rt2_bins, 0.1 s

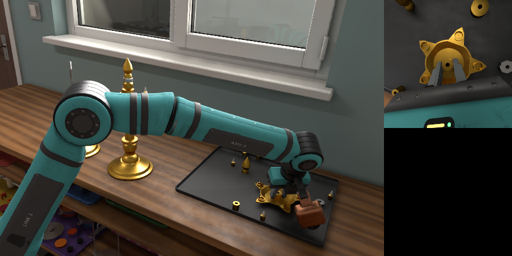R 380 -768 26, 39 9 -91, 24 -97 0, 25. Base. Camera -474 -572 622, 90 9 -42, 13 -99 6

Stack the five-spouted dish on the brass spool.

0 128 128 131 128 128 128 255 128 128 128
